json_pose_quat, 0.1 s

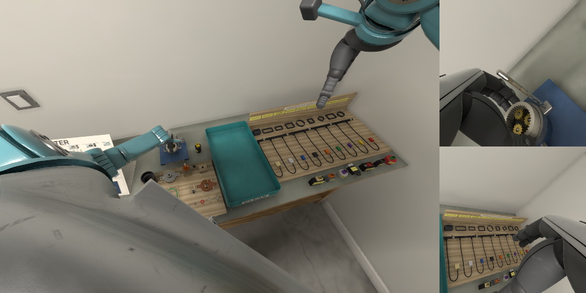R 458 22 577, 0 0 -100, 100 0 0, 96, tips 15 -12 123, 21 106 124, 4 106 125. L 392 554 72, -1 0 -100, -67 -75 1, 47, tips 15 -14 125, 24 -77 125, 6 -77 126. Base. Camera 76 41 781, 51 33 -79, 55 -84 0
{"right": {"position": [0.458, 0.022, 0.577], "rotation": [0.000, -0.707, -0.707, 0.000], "gripper": 0.096, "thumb": [0.015, -0.012, 0.123], "index": [0.021, 0.106, 0.124], "middle": [0.004, 0.106, 0.125]}, "left": {"position": [0.392, 0.554, 0.072], "rotation": [0.002, 0.934, -0.357, -0.007], "gripper": 0.047, "thumb": [0.015, -0.014, 0.125], "index": [0.024, -0.077, 0.125], "middle": [0.006, -0.077, 0.126]}, "base": [0.000, 0.000, 0.000]}

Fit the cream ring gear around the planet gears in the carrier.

{"left": {"position": [0.392, 0.554, 0.068], "rotation": [0.001, 0.934, -0.357, -0.007], "gripper": 0.033, "thumb": [0.016, -0.026, 0.123], "index": [0.023, -0.071, 0.125], "middle": [0.006, -0.071, 0.124]}}
